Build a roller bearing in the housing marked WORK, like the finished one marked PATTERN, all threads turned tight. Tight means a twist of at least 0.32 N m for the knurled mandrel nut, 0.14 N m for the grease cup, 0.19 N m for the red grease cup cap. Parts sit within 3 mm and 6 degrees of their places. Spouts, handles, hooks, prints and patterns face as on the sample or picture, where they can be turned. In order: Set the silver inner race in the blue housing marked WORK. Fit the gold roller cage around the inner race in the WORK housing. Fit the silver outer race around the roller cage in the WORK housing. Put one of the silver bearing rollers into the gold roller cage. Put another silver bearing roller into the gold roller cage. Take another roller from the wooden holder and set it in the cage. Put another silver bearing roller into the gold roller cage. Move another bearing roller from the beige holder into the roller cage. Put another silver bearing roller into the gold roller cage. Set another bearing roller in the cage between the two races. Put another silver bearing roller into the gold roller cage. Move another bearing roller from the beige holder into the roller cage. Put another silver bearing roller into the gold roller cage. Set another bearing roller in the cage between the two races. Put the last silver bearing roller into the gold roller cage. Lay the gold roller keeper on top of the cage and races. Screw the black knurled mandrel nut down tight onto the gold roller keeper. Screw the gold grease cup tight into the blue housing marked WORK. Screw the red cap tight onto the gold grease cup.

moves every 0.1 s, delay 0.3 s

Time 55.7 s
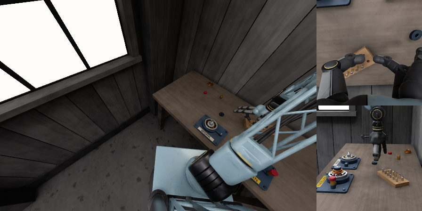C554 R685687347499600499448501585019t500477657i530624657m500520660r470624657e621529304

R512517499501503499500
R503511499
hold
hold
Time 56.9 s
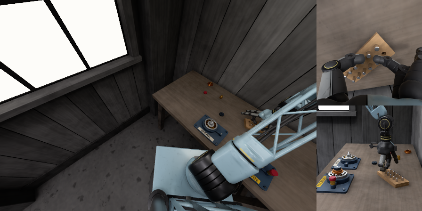C554 R700699346500600499463501593019t500477657i530624657m500520660r470624657e634541308

hold
Rt500503500m500497500
Rt500505500m500495500
hold
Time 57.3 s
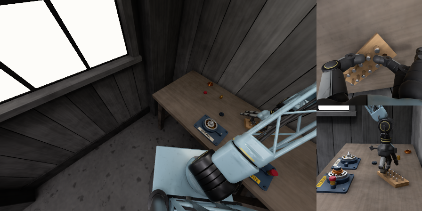C554 R700701346500600499463501593019t500477657i530624657m500520660r470624657e635543309

Rt500504500m500495500
Rm500495500
Rt500498500m500499500
Rt500501499i500497502m500496498r500497502
Rt500504497i500493506m500492495r500493506
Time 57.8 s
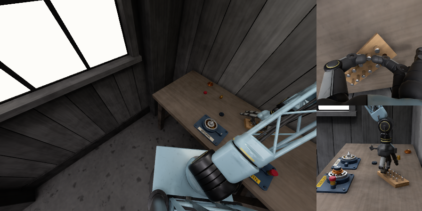C554 R700701346500600499463501593011t500481657i530624657m500515660r470624657e635543309

Rt500506496i500492506m500490494r500493506
Rt500506497i500492506m500492495r500492506
R500495500t500507497i500492506m500491495r500492506
R500487500i500492505m500491496r500492506
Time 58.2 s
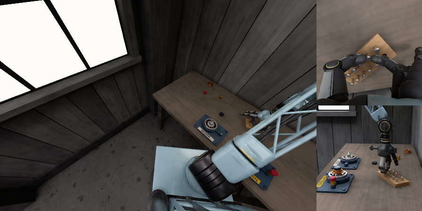C554 R700701346500600499463501593009t500481657i530622659m500513659r470622659e635543309

R498479499i500492505r500492505
R496474499i500492505r500492505
R489472500500498500500i500493504m500490495r500492505
R477471499499496500500i500493504r500492505
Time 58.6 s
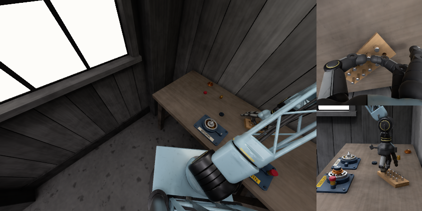C554 R700699346500600499463501593007t500482657i530612667m500513659r470612667e634541309

R463474498499495500500i500493504r500492504
R454482498500493500500
R449489498500492501500i500494503
R448493497500492501500r500497501
